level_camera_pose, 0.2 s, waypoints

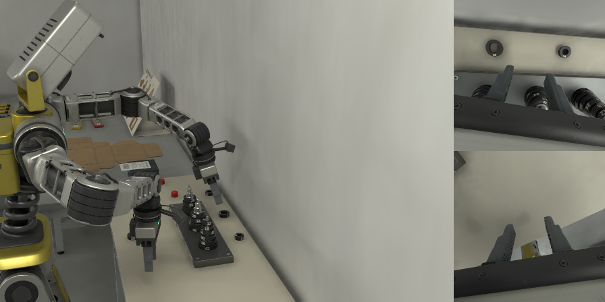R -195 742 1259, 0 100 0, -1 0 -100, 47. L -30 708 1582, 28 96 2, 12 -2 -99, 49. Base. Camera 813, 0 33 94, 100 0 0
R451685565500600500499500400047 L493677645528596502512498401049 B500500500

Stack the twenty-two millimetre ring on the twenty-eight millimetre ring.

L495683656525597506527499404049
